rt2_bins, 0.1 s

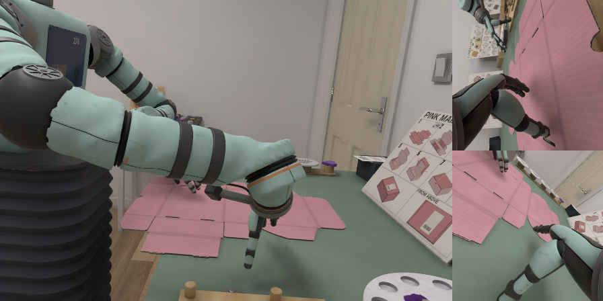R 552 -268 830, -6 6 -100, 31 95 4, 81, tips 15 -24 98, 21 111 92, 4 124 90. L 384 54 826, 40 31 -87, -66 75 -3, 70, tips 13 2 105, 18 -81 105, 3 -80 105. Base. Camera 480 -812 1117, 1 98 -21, 100 1 8

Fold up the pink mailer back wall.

0 128 128 126 128 128 128 0 128 128 128 128 129 127 128 128 128 128 128 127 128 128 127 28 128 130 128 128 126 128 128 126 128 128 128 128
